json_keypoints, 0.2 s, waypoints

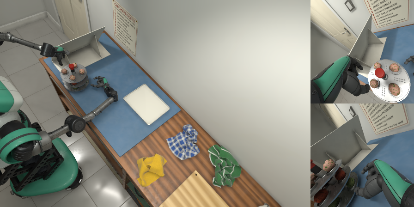R 624 65 61, -58 76 -29, 80 60 0, 28, tips 14 17 124, 15 77 126, 6 43 74, -10 40 66, -21 39 60. L 497 188 258, 0 0 -100, -66 -75 0, 32, tips 14 -14 124, 15 -80 126, 7 -43 74, -10 -41 66, -22 -39 59. Base. Camera 226 -820 1354, 42 31 -85, 74 -65 13
{"right": {"points": [692.8, -26.8, 96.1, 604.4, 50.3, 61.1, 643.2, 79.5, 61.1], "thumb": [14.5, 16.7, 124.4], "index": [14.8, 77.3, 125.5], "middle": [6.2, 43.0, 74.4], "ring": [-9.5, 40.1, 65.6], "little": [-21.3, 39.2, 59.7]}, "left": {"points": [497.2, 188.5, 377.9, 479.7, 168.7, 258.0, 514.4, 207.9, 257.9], "thumb": [14.4, -14.1, 124.4], "index": [14.8, -79.7, 125.9], "middle": [6.6, -43.3, 74.3], "ring": [-9.9, -40.7, 65.6], "little": [-21.6, -38.9, 59.0]}, "base": [0.0, 0.0, 0.000]}

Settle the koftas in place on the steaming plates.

{"right": {"points": [693.6, -26.2, 92.6, 605.3, 50.7, 56.8, 644.3, 80.1, 56.9], "thumb": [14.5, 16.8, 124.4], "index": [14.8, 77.5, 125.5], "middle": [6.3, 43.1, 74.6], "ring": [-9.5, 40.0, 65.7], "little": [-21.2, 39.2, 59.8]}, "left": {"points": [497.1, 188.7, 378.1, 479.5, 168.7, 258.1, 514.4, 208.0, 258.0], "thumb": [14.6, -13.5, 124.3], "index": [14.8, -79.9, 125.9], "middle": [6.6, -43.3, 74.4], "ring": [-9.9, -40.8, 65.6], "little": [-21.2, -39.1, 58.5]}, "base": [0.1, -0.1, 0.000]}
